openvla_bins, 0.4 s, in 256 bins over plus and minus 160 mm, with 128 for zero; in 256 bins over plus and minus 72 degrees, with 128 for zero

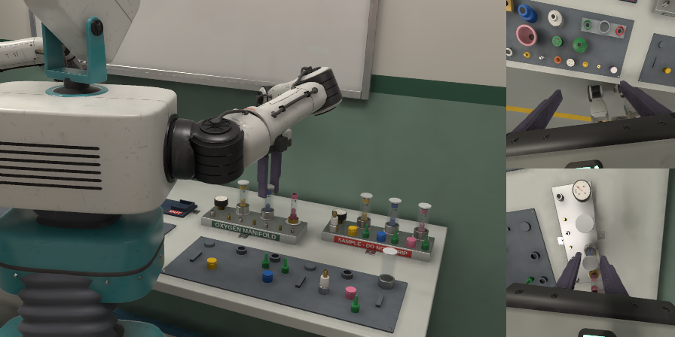R 42 60 1506, -3 94 34, 63 -24 74, 41. L -417 -26 1296, -3 94 34, 100 6 -8, 128. Base. Camera 1435, 3 -94 -34

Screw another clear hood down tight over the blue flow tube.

128 128 128 131 49 99 81 128 128 128 128 128 128 255 128 128 128
